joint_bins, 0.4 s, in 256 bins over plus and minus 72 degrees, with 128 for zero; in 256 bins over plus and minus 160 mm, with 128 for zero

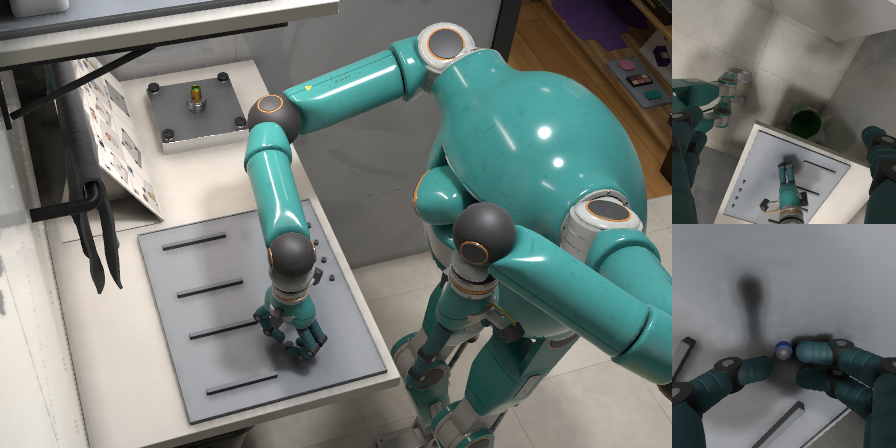R joints 89 25 -71 86 -100 90 134, 450 34 20, 0 0 -100, -55 83 0, 17, tips 0 -17 129, 12 17 131, -12 16 131. L joints 112 96 -64 115 -58 110 66, 339 320 319, -1 0 -100, 96 26 -1, 126, tips 0 75 145, 12 -74 147, -12 -74 147. Torso joints 468. Base. Camera 849 885 1350, -33 -59 -74, -90 42 6

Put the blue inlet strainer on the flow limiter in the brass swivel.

128 127 127 128 127 127 128 32 128 129 128 128 128 128 128 128 128 128 128 128 128 128 128 128 255 128 128 128 128 128 128 128 128 128 128 128 128 128
